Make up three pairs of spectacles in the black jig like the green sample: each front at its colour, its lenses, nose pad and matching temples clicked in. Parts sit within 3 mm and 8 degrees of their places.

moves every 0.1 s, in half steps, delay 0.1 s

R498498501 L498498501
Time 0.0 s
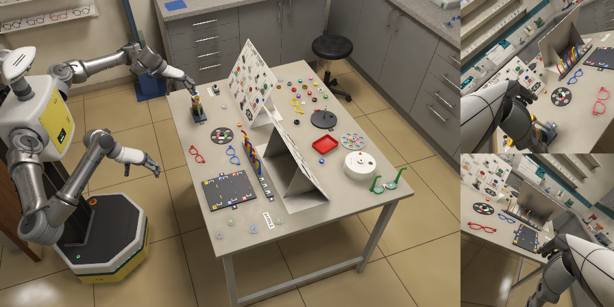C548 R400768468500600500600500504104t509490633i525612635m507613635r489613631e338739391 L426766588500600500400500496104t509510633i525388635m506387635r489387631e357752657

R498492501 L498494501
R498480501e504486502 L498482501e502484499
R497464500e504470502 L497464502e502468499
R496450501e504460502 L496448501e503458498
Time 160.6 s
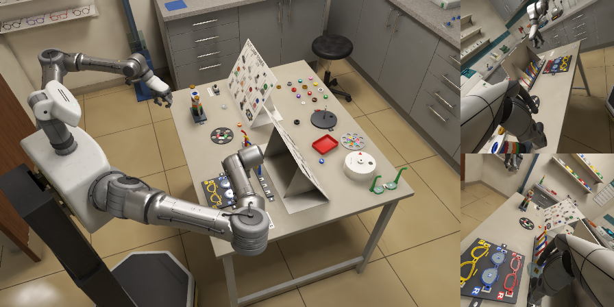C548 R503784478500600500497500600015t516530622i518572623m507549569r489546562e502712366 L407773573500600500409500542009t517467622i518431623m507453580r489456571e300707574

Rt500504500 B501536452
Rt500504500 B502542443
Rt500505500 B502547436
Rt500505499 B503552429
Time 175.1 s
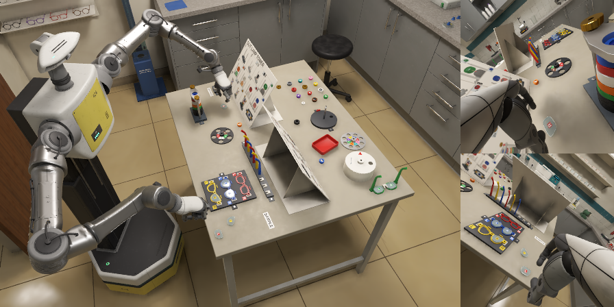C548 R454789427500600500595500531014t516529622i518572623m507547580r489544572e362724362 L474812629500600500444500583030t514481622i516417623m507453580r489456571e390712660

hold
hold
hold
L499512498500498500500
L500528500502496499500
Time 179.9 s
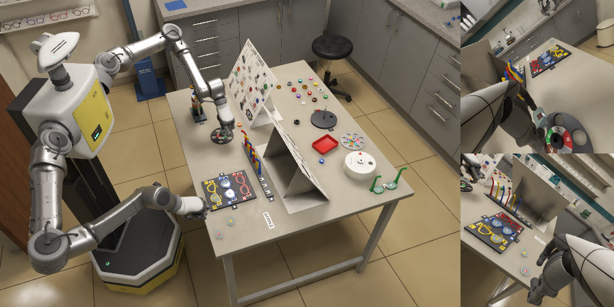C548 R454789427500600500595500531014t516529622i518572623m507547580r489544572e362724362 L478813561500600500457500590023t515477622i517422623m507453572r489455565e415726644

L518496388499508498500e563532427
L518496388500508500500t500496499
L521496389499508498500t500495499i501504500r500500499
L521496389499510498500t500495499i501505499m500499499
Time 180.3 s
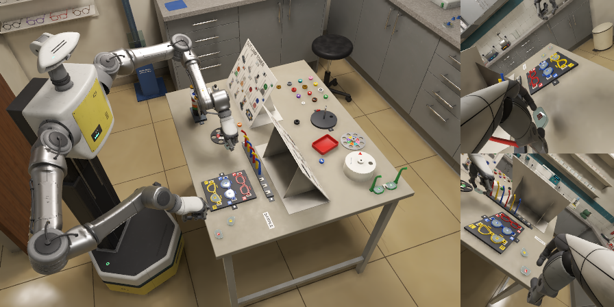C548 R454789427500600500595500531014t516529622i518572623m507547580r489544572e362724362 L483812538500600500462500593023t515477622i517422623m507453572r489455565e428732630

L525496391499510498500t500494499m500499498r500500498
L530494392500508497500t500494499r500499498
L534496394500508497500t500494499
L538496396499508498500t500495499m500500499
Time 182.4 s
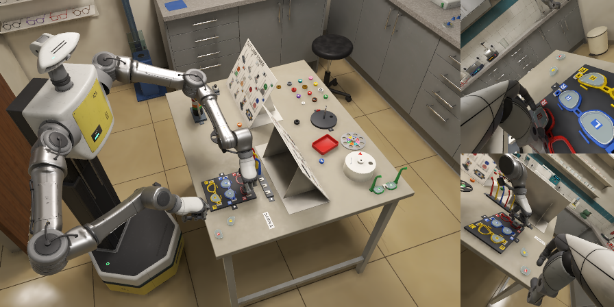C548 R454789427500600500595500531014t516529622i518572623m507547580r489544572e362724362 L502819482501600500478500597023t515476622i517422623m507453573r489455565e446743574

hold
hold
hold
L492500503500502503500
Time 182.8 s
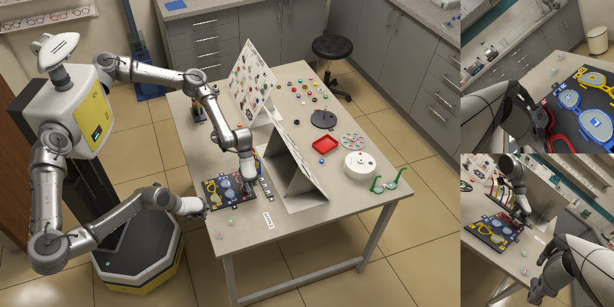C548 R454789427500600500595500531014t516529622i518572623m507547580r489544572e362724362 L502819483501600500478500597023t515477622i517422623m507453573r489455565e446742575

L490502503498504504500
L492504503
L495506504
hold
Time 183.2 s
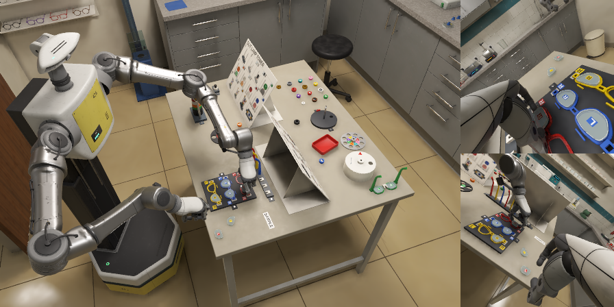C548 R454789427500600500595500531014t516529622i518572623m507547580r489544572e362724362 L501820483499600499479501598023t515477622i517422623m507453573r489455565e446743574

hold
hold
Lt500496499
Lt500496499
Lt499496499
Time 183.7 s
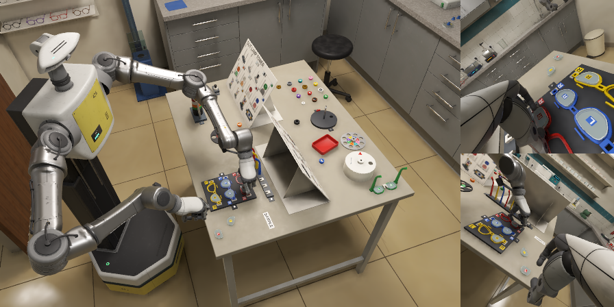C548 R454789427500600500595500531014t516529622i518572623m507547580r489544572e362724362 L501821483499600499479501598023t515476622i517422623m507453573r489455565e446744574

Lt499496499
Lt499497499
L498498501t499497499
L497498500t499497500
L498498497500502500500t499496500
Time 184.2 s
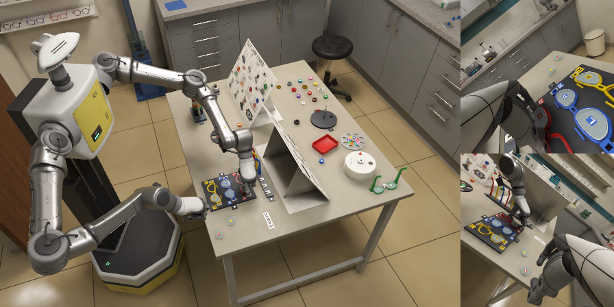C548 R454789427500600500595500531014t516529622i518572623m507547580r489544572e362724362 L501821483499600499479501598023t515476622i517422623m507453573r489455565e446744574

Lt499496500
Lt499496499
Lt499496499
Lt499497499
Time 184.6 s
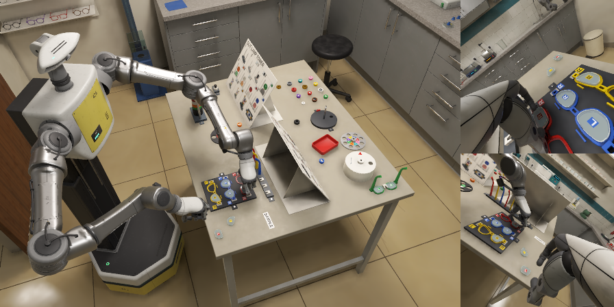C548 R454789427500600500595500531014t516529622i518572623m507547580r489544572e362724362 L501821482499600499480500598023t515476622i517422623m507453573r489455565e446744573

Lt499497499
Lt499497499
Lt499496499
Lt499496500
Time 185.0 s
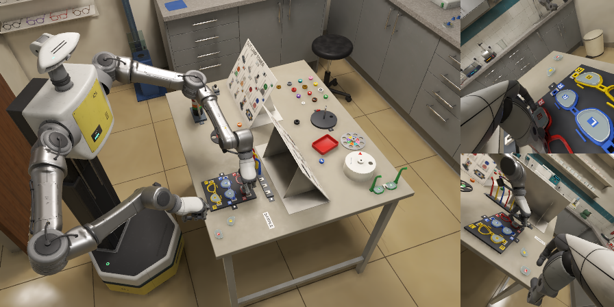C548 R454789427500600500595500531014t516529622i518572623m507547580r489544572e362724362 L501821482499600499480500598023t515477622i517422623m507453573r489455565e446744573

Lt499497500
Lt500499500i500501500
Lt500500499i500499500
Lt500501500
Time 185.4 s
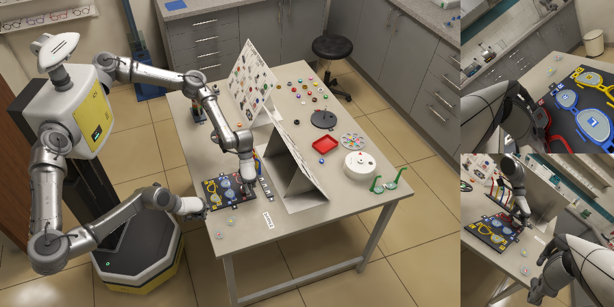C548 R454789427500600500595500531014t516529622i518572623m507547580r489544572e362724362 L501821482499600499480500598023t515477622i517422623m507453573r489455565e446744573

Lt500501500i500499500
Lt500502500i500499500
Lt500503500i500497500
hold
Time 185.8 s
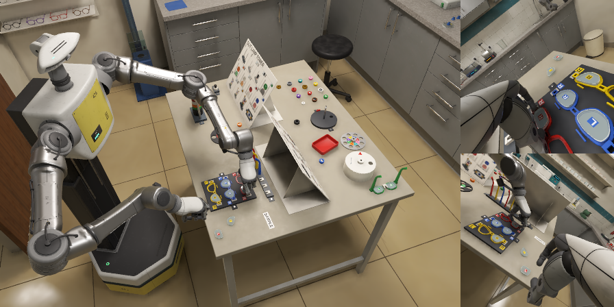C548 R454789427500600500595500531014t516529622i518572623m507547580r489544572e362724362 L501821482499600499480500598025t515478622i517421623m507453573r489455565e446744573

hold
hold
L497496502
L497492502
L497488502m500500502r500501502
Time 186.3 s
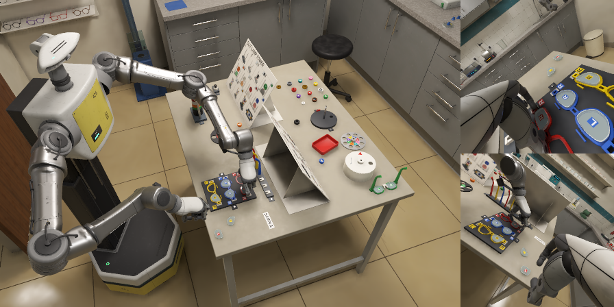C548 R454789427500600500595500531014t516529622i518572623m507547580r489544572e362724362 L501821482499600499480500598029t515480622i517418623m507453573r489455565e446744573

L497490502m500500505r500501504
L497494502m500500505r500501505
Lm500500504
Lm500500503
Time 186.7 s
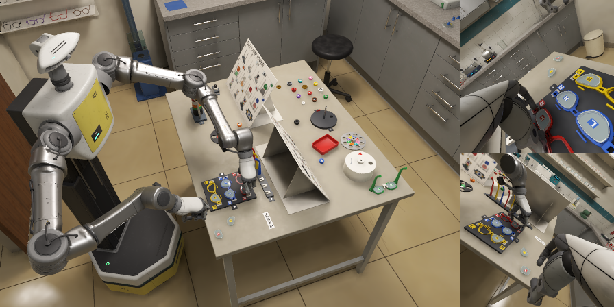C548 R454789427500600500595500531014t516529622i518572623m507547580r489544572e362724362 L501819482499600499480500598029t515480622i517418623m507453578r489456570e446743574

Lr500500501
hold
Lt500499500i500502500
Lt501496500i500505500
Lt501492500i500508500
Lt502490500i501510500
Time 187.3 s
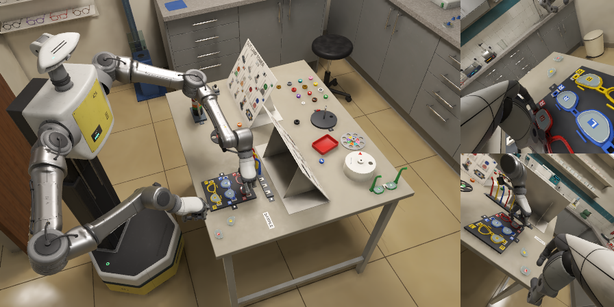C548 R454789427500600500595500531014t516529622i518572623m507547580r489544572e362724362 L501819482499600499480500598025t515478622i517421623m507453580r489456571e446743574

Lt500499500i500501500
Lt500497499i501505499m500500498r500500498
Lt500499500i500502500m499500500r500500501
Lt501496500i501504500r500500501
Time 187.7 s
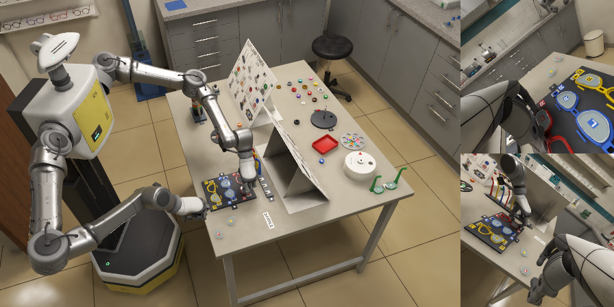C548 R454789427500600500595500531014t516529622i518572623m507547580r489544572e362724362 L501819482499600499480500598018t516473622i517426623m507453580r489456571e446743574

Lt501496501
Lt500498499i500503499r500500499
Lt500499500i500501500r500501500
Lt500498500i500501500
Lt500495499i500504499m500500498r500500498
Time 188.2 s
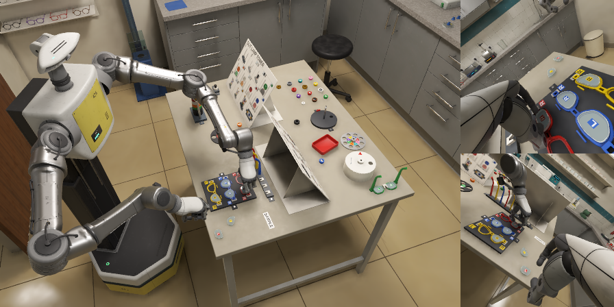C548 R454789427500600500595500531014t516529622i518572623m507547580r489544572e362724362 L501819482499600499480500598011t517469622i518430623m506453580r489456571e446743574

Lt500499500i500501500m500500501r500499500
Lt500501500m500500501
Lr500500501
Li500499500
L498502501
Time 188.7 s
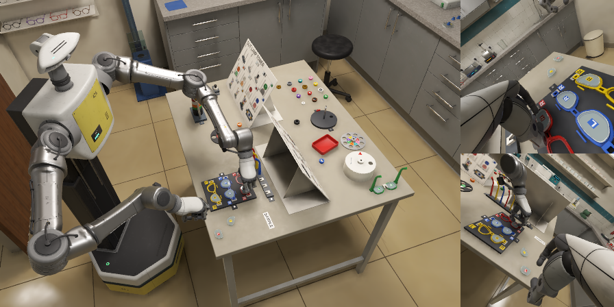C548 R454789427500600500595500531014t516529622i518572623m507547580r489544572e362724362 L501819482499600499480500598009t517468622i518431623m506454580r489456571e446743574

L498508501
L497510502
L498510504
L498512504
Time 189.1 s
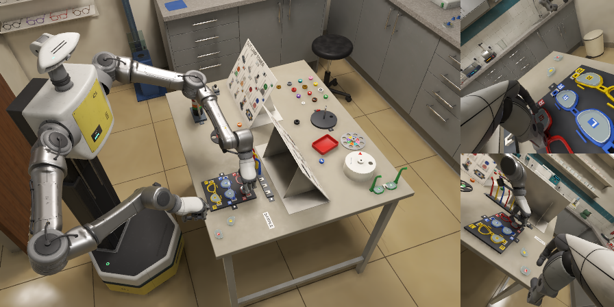C548 R454789427500600500595500531014t516529622i518572623m507547580r489544572e362724362 L501821482499600499480501598010t517468622i518430623m506453580r489456571e446744573

L498516504t500497500i500503500m500500498r500500499
L498520504t500496499i500504499m500500496r500500497
L496522505t500495500
L496522505m501500497r500500497
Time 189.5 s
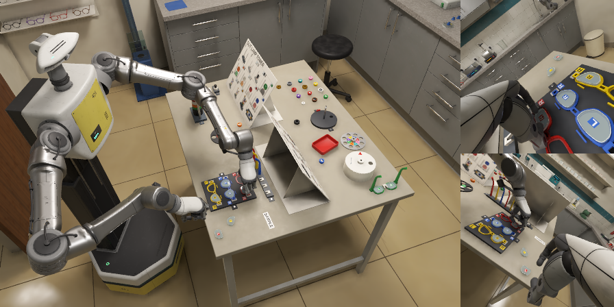C548 R453788427500600500595500531014t516529622i518572623m507547580r489544572e362724362 L501821482499600499480501598010t517468621i519431622m506453579r489456570e446745572

Lt500496501m501500497r500500497
hold
Lt500497501m500500497r500500497
Lt500497501m500500497r500499497
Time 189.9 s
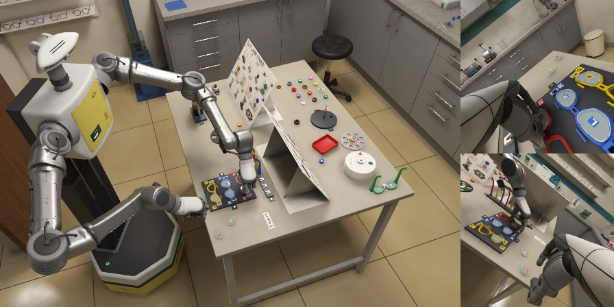C548 R453788427500600500595500531014t516529622i518572623m507547580r489544572e362724362 L501821482499600499480501598008t517467620i518432621m507453574r489456566e446745572

hold
R502500503t499498500i499502500 L496518505t500497501i500502501m500500498
R510504507500504500500t499494500i499505500 L496506505t500499501i500501501m500500501r500500501
R522510514500510500500t499494500i499506500 L496488505t499502501i499498502m499500506r500501505
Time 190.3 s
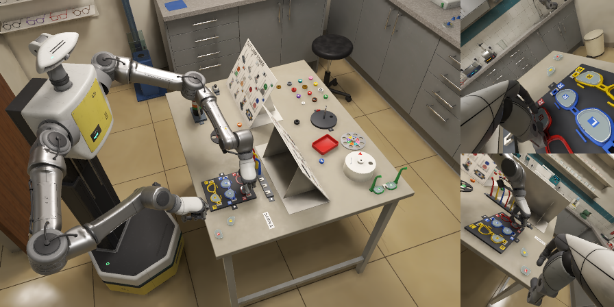C548 R453789427500600500595500531015t516529622i518573623m507547580r489544572e362724362 L501821482499600499480501598008t517467620i518432621m507453571r489455563e446745572

R539520523500520500500e548540522 L496462508500498500500t499505501i499496502m499500507r500501506e509472516
R552526534500528500500 L492438516t499505501m500500507r500501506
R562532541499532498500 L481436548499494498500m500500502r500500504
R566536544497534500500 L470450581500488500500m500499502
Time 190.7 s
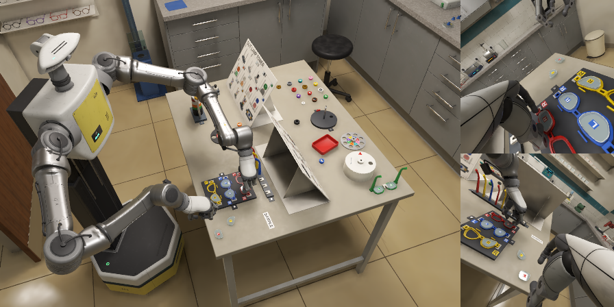C548 R460792430500600501598500522023t515523622i517578624m507547580r489544572e370731366 L501817483499600499479500598011t517469621i518429623m506454577r489456568e447740577

R569536544497534500500 L465462602500484500500
R569538544499534498500 L463468606500484500500
R560546538499532498500 L463470606501484502500m500500501
R549552531499526498500 L463468606500484503500
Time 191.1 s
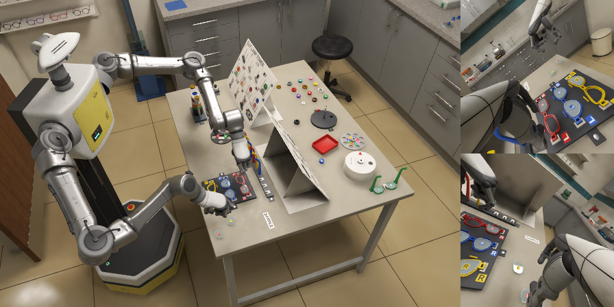C548 R476801439499600501600501495024t515523622i517579624m507547580r489544572e386745378 L494806502501600499470501595014t516471622i518428623m507453580r489456571e444734600

R528544519498516497500e530534542 L462468604500484503500e459472597
R510534507 L462468604501484502500
R500518500499502498500 L462468601501484502500
L463468603501484502500
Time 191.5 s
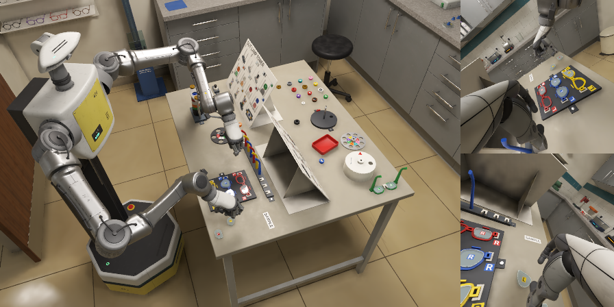C548 R483809443500600500598500482024t515523622i517579624m507547580r489544572e392752387 L488800520500600499460501592014t516471622i518428623m507453580r489456571e435729622

L465468602501484502500
L463470603501484502500
L465470602501484502500
L468470595501484502500
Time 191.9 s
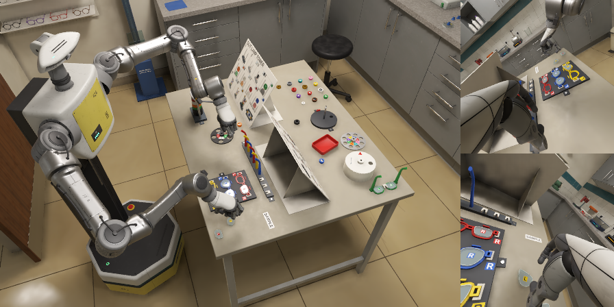C548 R483811443500600500598500482024t515523622i517579624m507547580r489544572e392753387 L480793544501600499448501585014t516471622i518428623m507453580r489456571e421722640

L476478572501488502500
L484484546501494502500
L491492521
L497496507501498502500
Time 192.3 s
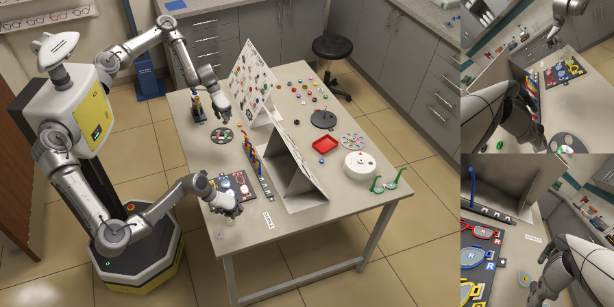C548 R483811444500600500598500482024t515523622i517579624m507547580r489544572e392753387 L475788560501600499441501581014t516471622i518428623m507453580r489456571e410715649

hold
hold
hold
hold
hold
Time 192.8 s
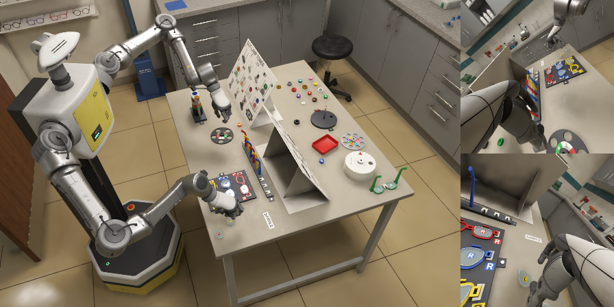C548 R483811443500600500598500482024t515523622i517579624m507547580r489544572e392753387 L475788561500600500440500580014t516471622i518428623m507453580r489456571e409714650

L498500497
L496500495
hold
hold
hold
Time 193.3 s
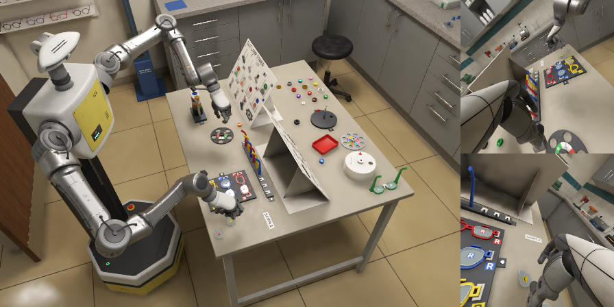C548 R483811443500600500598500482024t515523622i517579624m507547580r489544572e392753387 L475788560500600500440500580014t516471622i518428623m507453580r489456571e409714650

R497514500
R500532500
R500548500
R502552499500500497500
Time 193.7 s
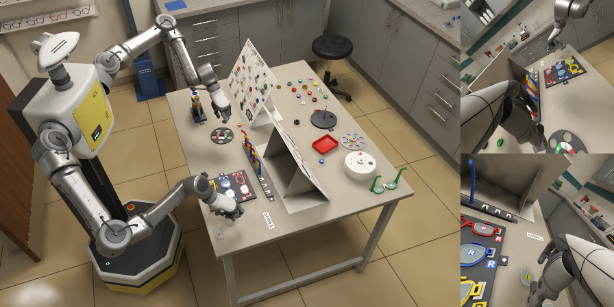C548 R484815444499600500598501482024t515523622i517579624m507547580r489544572e392755388 L475788560500600500440500580014t516471622i518428623m507453580r489456571e409714650

R499548498
R499538498
R497526500
R497518500
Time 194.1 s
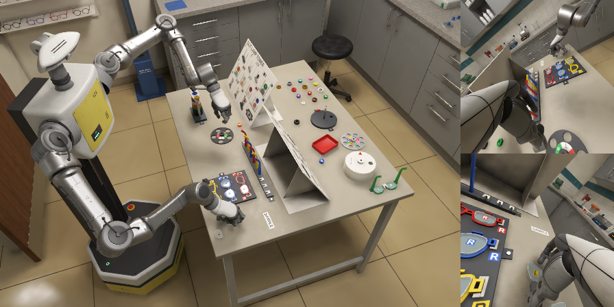C548 R484824443500600500598500482024t515523622i517579624m507547580r489544572e391761390 L475788560500600500440500580014t516471622i518428623m507453580r489456571e409714650

hold
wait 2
R497504500
Rt500500501i500501501
R497502500
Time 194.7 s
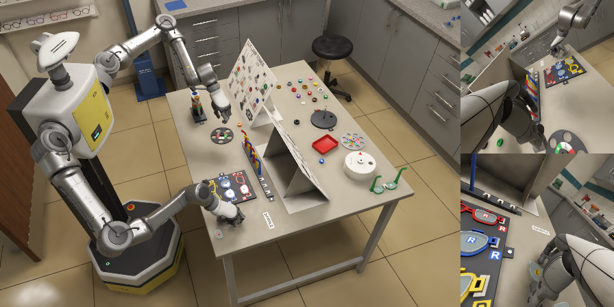C548 R484826443501600500598499482024t515523622i517578623m507547580r489544572e390762391 L475788560500600500440500580014t516471622i518428623m507453580r489456571e409714650

hold
Rt500499501i500501501
hold
Rt500501501i500499501
Rt501505500i501495500
hold
Rt501505500i501495500
Rt501505500i500496500
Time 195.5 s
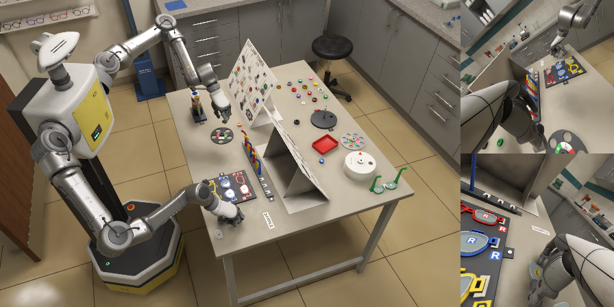C548 R484826444501600500598499482018t516527622i518574623m507547580r489544572e390762391 L475788560500600500440500580014t516471622i518428623m507453580r489456571e409714650

Ri500496500
Rt500501500i499500500
Rt500502499i500497499m500500499r500500499
Rt500504499i501496499m500500496r500500497
Rt500504499
R496502498t500504499i501496499m500500496r500500497
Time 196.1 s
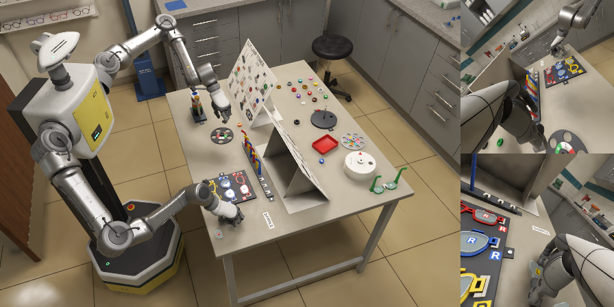C548 R484826444501600500598499482015t516529622i518573623m507547579r489544571e390762391 L475788560500600500440500580014t516471622i518428623m507453580r489456571e409714650

Rt500504499m500500497r500500497
hold
Rt500504500m500500497r500500497
R496496498
R496490498t500504500m500500497r500501497
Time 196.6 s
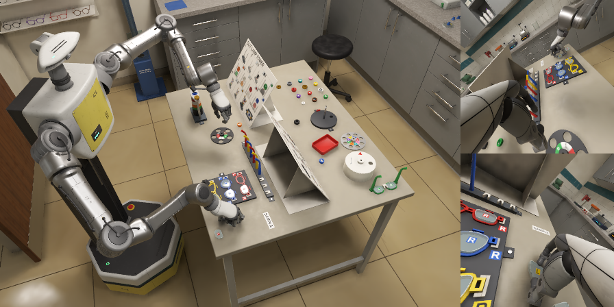C548 R484826444501600500598499482014t516529622i518572623m507547574r490544566e390762391 L475788560500600500440500580014t516471622i518428623m507453580r489456571e409714650

R497482500e509486496
R497476500t500505499i500495499m500501498r500501498 Le505494496
R497464500
R496450505500498500500
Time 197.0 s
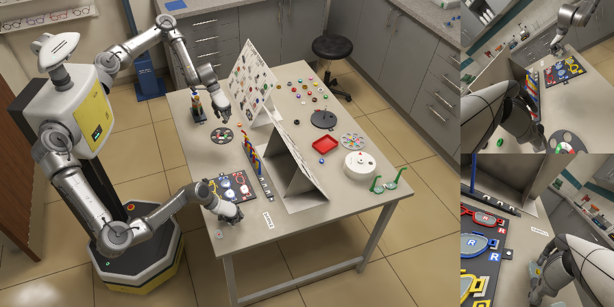C548 R484824443501600500598499482014t516529622i518572623m507547571r489545563e391760390 L475788560500600500440500580014t516471622i518428623m507453580r489456571e409714650

R484452529500494500500
R468462555500490500500
R459478577500486500500
R453488588501484502500e519508523
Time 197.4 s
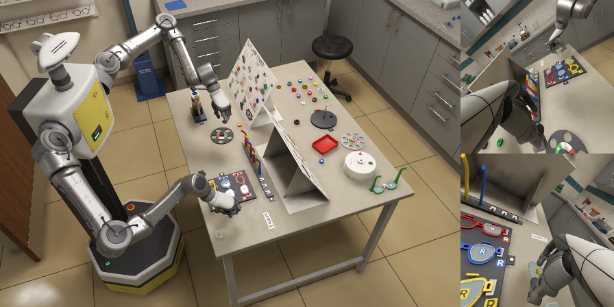C548 R482815447501600500599499485014t516529622i518572623m507548570r489545563e392757389 L475788560500600500440500580014t516471622i518428623m507453580r489456571e410713650

R449494594500482503500
R450494595500482500500
R451496592500482500500
R451498590501482502500e523518538
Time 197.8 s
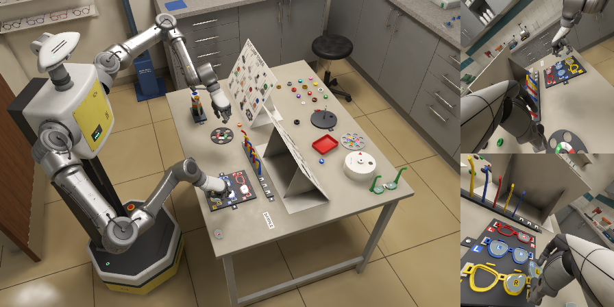C548 R472813466501600500600499497014t516529622i518572623m507548570r489545563e395760394 L475788560500600500440500580014t516471622i518428623m507453580r489456571e410713650

R457510578501484502500e519518536
R468526558500488500500e509524533
R481534531e499524523
R490530510
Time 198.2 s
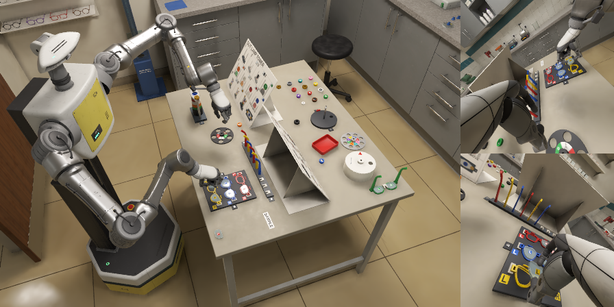C548 R463814483501600500600499508014t516529622i518572623m507548570r489545563e398765401 L475788560500600500440500580014t516471622i518428623m507453580r489456571e410713649

R497518500
hold
Rt500505499m500500499r499501499
Rt500505499
